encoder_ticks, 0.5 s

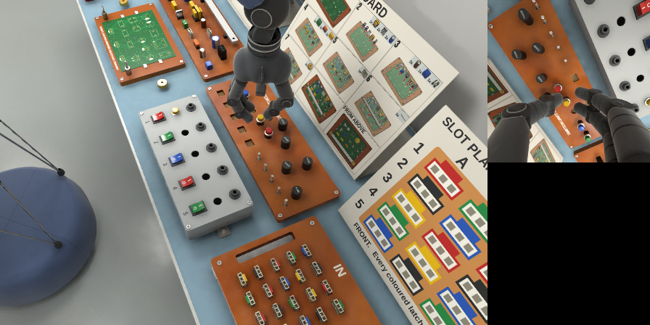R joints -33 140 8 100 -47 34 -9, 734 -565 98, -1 1 -100, -78 62 1, 20, tips 0 -22 177, 15 20 178, -15 20 178. Torso joints 566. Base. Camera 393 -1055 779, 30 48 -83, 85 -52 1
1672,3643,2136,3181,1516,2439,1944,20,0,-22,177,15,20,178,-15,20,178,566,0,0,2048

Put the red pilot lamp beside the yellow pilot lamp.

1623,3603,2191,3138,1466,2409,1825,20,0,-23,178,15,21,178,-15,20,178,567,0,0,2048
